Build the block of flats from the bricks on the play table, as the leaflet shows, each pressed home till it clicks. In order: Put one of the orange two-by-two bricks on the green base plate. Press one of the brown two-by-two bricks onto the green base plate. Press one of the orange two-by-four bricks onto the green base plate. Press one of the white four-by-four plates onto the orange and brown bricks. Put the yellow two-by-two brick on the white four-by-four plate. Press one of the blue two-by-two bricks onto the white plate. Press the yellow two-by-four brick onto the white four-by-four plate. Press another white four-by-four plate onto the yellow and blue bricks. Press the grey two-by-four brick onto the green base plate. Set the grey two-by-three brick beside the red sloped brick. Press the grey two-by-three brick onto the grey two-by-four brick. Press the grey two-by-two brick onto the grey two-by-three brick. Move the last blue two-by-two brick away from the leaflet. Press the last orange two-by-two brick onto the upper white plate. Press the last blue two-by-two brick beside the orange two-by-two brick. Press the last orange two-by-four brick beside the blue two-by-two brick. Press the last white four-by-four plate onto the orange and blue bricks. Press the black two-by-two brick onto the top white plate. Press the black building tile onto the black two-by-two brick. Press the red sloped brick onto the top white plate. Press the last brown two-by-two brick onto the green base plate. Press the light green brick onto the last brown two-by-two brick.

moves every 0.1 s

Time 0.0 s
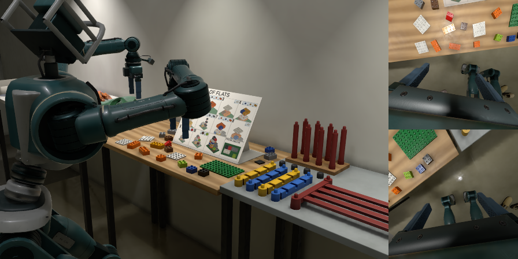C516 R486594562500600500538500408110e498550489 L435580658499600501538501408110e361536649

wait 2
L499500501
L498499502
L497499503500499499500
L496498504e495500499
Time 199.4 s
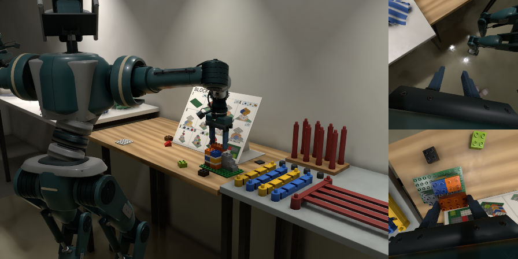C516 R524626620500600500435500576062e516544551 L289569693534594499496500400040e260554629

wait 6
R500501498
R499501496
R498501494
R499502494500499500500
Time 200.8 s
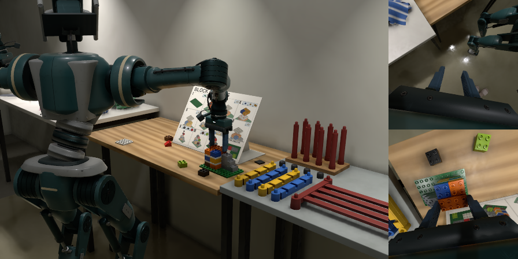C516 R524628618500600500435500576062e515543550 L289569693534594499496500400040e260554629

R499501500
hold
R500501499
R501502499
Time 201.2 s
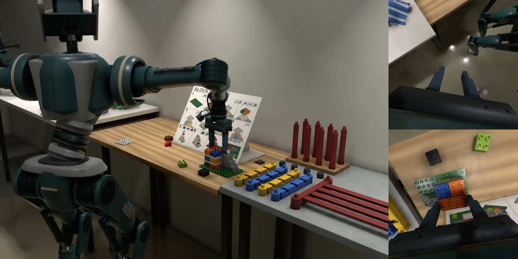C516 R524628618500600500435500576062e515543550 L289569693534594499496500400040e260554629

R501508499
R500513500
R500515500
R500513500
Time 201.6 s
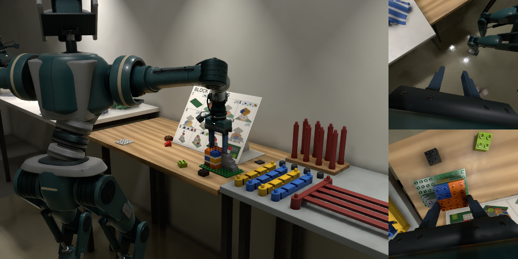C516 R524629618501600500435500576062e515543550 L288569693534594499496500400040e260554629

R500507499
R500501499
R500500499
hold
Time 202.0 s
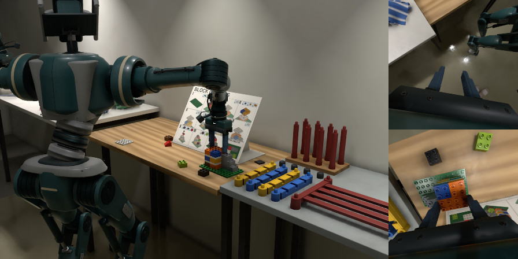C516 R524629618501600500435500576062e515543550 L289569693534594499496500400040e260554629

hold
hold
R500500500500500501510
hold
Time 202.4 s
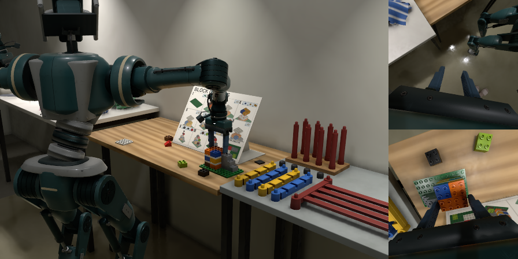C516 R524629618500600500434500576072e515543550 L289569693534594499496500400040e260554629

hold
hold
R500498501
R499490502
R495482504
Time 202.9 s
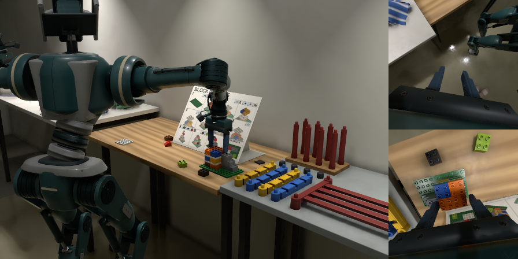C516 R524627618500600500434499576072e515543550 L289569693534594499496500400040e260554629

R483480513
R470483523500500500513
R461488529
R457491532
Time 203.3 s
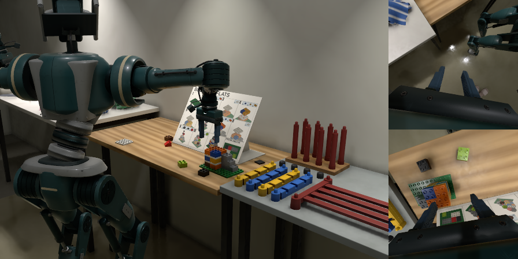C516 R515621625500600500434500576079e517545554 L289569693534594499496500400040e260554629

R456493533
R454495534500499500500
R455497533500498500500
R455499533500497500500
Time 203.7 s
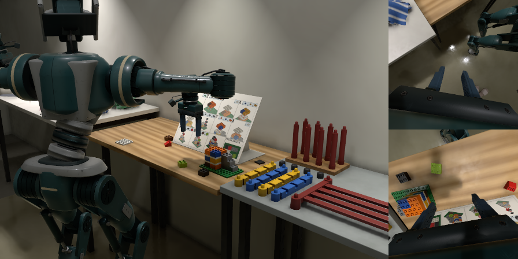C516 R493618641500600500433500575085e524557573 L289569693534594499496500400040e260554629

R454501532500497500500e503525558
R453504532500497501500
R454506532500496500500
R453510530500496500500
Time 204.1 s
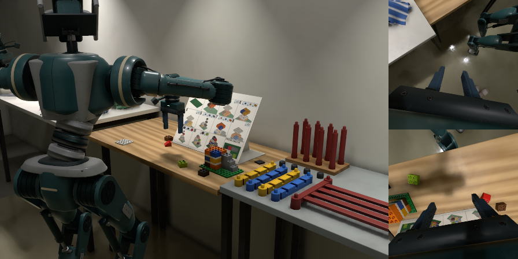C516 R474619655500600500430500571085e523567598 L289569693534594499496500400040e260554629

R453512530500496501500
R453513529500496501500
R454513529500496500500
R455512530501497500500
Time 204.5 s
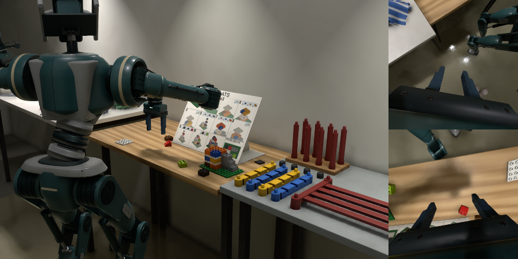C516 R454624668500600499426501567085e512577622 L289569693534594499496500400040e260554629

R455511531501498500500
R455510532
R455510533500499501500e461505538
R455509533
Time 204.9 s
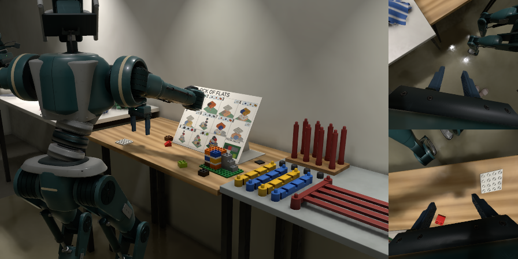C516 R434629682500600499424501565085e496581640 L289569693534594499496500400040e260554629

R456508532
R456508532501500500500
R463507528
R470506523
